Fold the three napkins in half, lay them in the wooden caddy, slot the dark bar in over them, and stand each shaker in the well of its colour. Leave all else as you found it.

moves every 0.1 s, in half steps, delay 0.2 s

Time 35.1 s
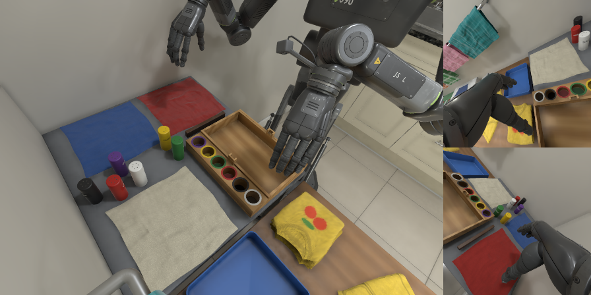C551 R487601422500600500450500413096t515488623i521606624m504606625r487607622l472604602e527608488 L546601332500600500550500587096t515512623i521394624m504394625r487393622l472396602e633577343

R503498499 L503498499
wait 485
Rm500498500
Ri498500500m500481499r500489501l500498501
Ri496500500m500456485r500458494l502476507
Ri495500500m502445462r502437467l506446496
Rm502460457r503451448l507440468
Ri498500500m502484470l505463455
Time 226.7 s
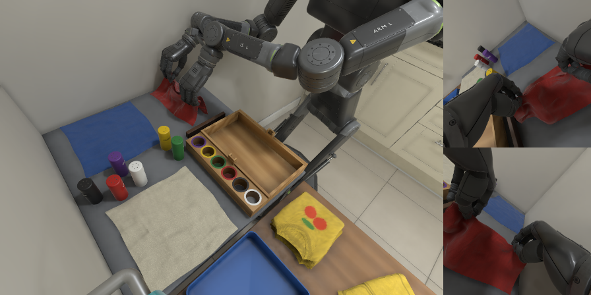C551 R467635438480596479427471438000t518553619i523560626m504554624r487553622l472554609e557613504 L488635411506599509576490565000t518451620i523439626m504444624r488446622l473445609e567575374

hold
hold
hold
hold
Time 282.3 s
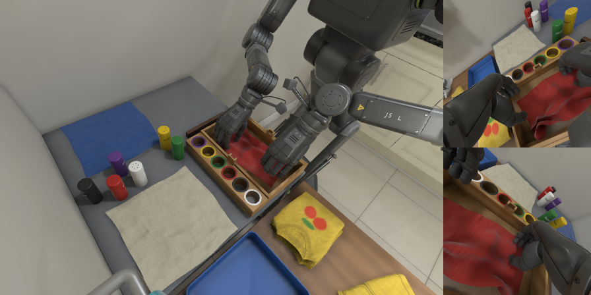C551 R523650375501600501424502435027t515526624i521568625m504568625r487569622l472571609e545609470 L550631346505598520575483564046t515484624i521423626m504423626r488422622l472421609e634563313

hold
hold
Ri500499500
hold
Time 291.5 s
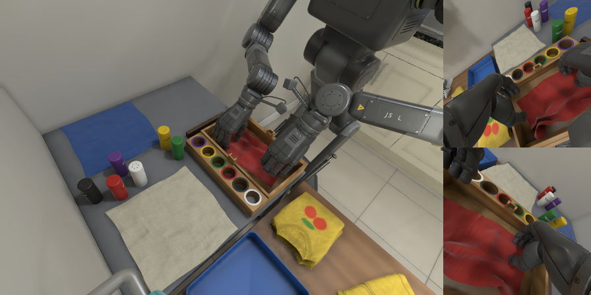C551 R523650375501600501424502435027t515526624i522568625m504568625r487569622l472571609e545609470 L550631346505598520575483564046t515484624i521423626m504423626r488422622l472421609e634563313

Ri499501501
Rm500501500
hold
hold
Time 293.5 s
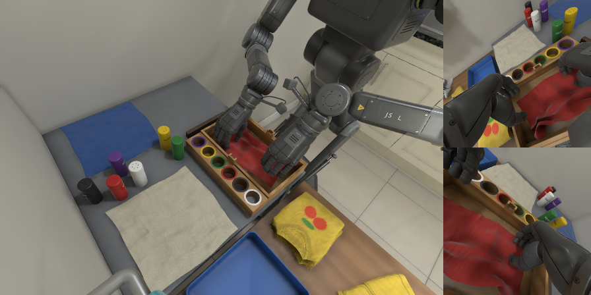C551 R523650375501600501424502435027t515526624i521568625m504568625r487569622l472571609e545609470 L550631346505598520575483564046t515484624i521423626m504423626r488422622l472421609e634563313

hold
hold
hold
Ri499501500
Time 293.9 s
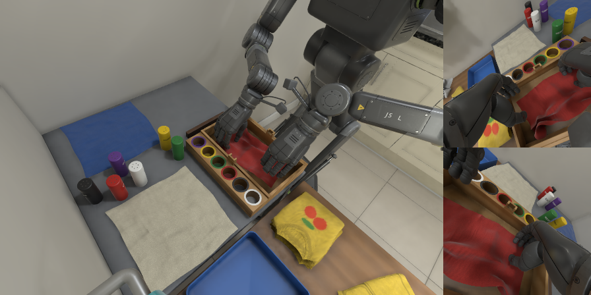C551 R523650375501600501424502435027t515526624i521568625m504568625r487569622l472571609e545609470 L550631346505598520575483564046t515484624i521423626m504423626r488422622l472421609e634563313

hold
hold
hold
hold
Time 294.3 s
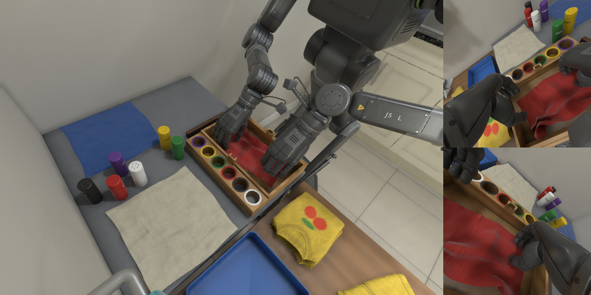C551 R523650375501600501424502435027t515526624i520568625m504568625r487569622l472571609e545609470 L550631346505598520575483564046t515484624i521423626m504423626r488422622l472421609e634563313

Ri501500501m500501501
hold
hold
hold
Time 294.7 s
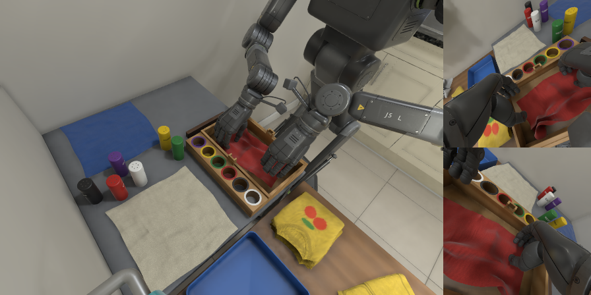C551 R523650375501600501424502435027t515526624i521568625m504568625r487569622l472571609e545609470 L550631346505598520575483564046t515484624i521423626m504423626r488422622l472421609e634563313

hold
hold
hold
Rm500500499
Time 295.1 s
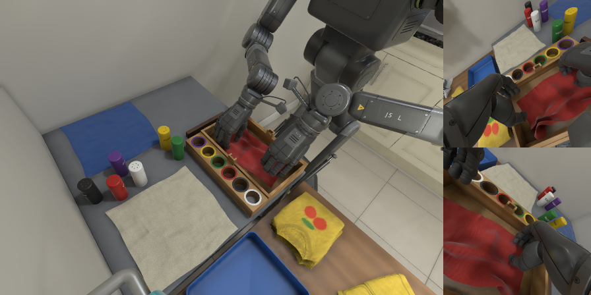C551 R523650375501600501424502435027t515526624i521568626m504568626r487569622l472571609e545609470 L550631346505598520575483564046t515484624i521423626m504423626r488422622l472421609e634563313

hold
hold
Ri500501499
hold
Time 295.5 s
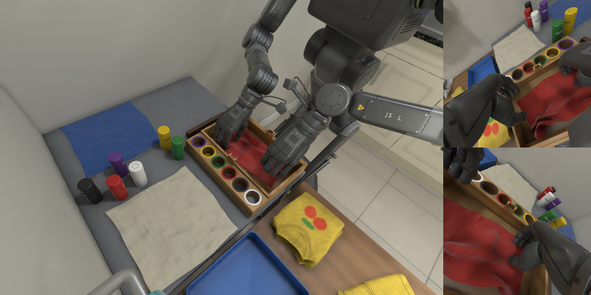C551 R523650375501600501424502435027t515526624i521568626m504568625r487569622l472571609e545609470 L550631346505598520575483564046t515484624i521423626m504423626r488422622l472421609e634563313

hold
hold
hold
hold
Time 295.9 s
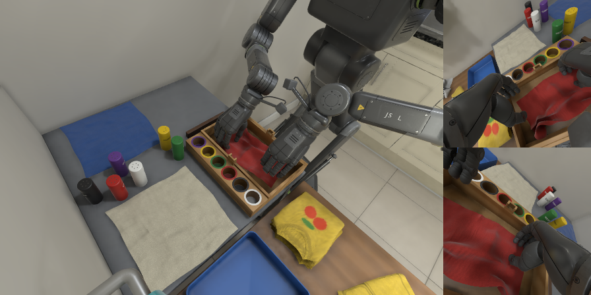C551 R523650375501600501424502435027t515526624i521568625m504568625r487569622l472571609e545609470 L550631346505598520575483564046t515484624i521423626m504423626r488422622l472421609e634563313

Ri500499501
hold
hold
hold
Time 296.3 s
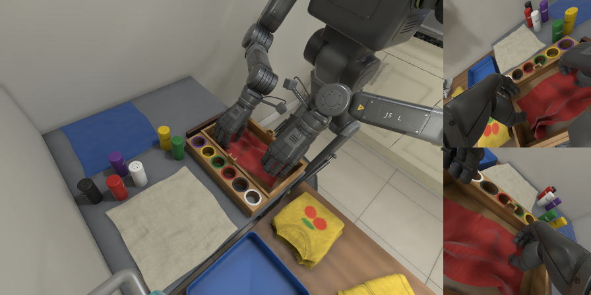C551 R523650375501600501424502435027t515526624i521568625m504568625r487569622l472571609e545609470 L550631346505598520575483564046t515484624i521423626m504423626r488422622l472421609e634563313

hold
hold
hold
hold
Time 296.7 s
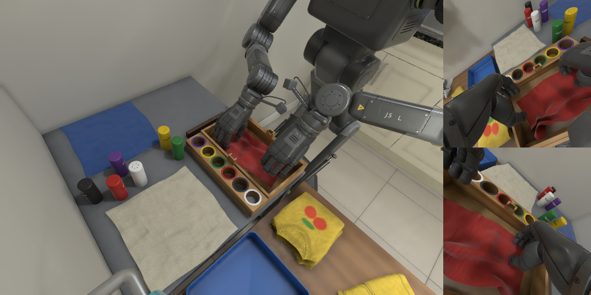C551 R523650375501600501424502435027t515526624i521568626m504568625r487569622l472571609e545609470 L550631346505598520575483564046t515484624i521423626m504423626r488422622l472421609e634563313

hold
hold
hold
hold
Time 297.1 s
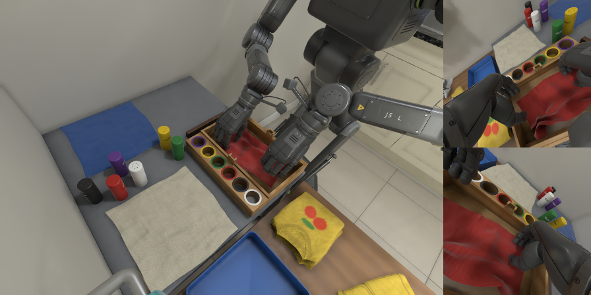C551 R523650375501600501424502435027t515526624i521568626m504568625r487569622l472571609e545609470 L550631346505598520575483564046t515484624i521423626m504423626r488422622l472421609e634563313

hold
hold
Ri500501499
hold
